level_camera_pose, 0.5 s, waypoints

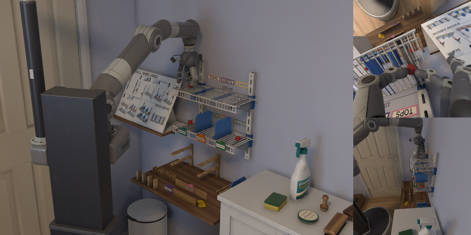R 67 607 2189, 2 100 2, -31 -1 95, 15, tips 0 -22 158, 30 95 176, 0 16 160, -30 95 176. Base. Camera 1131, 0 34 94, 100 0 0
R517652797502600502469499595015t500500500i500500500m500500500r500500500 B500500500

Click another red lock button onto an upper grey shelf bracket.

R517653798502600502469499595021t500496500i500501499m500503500
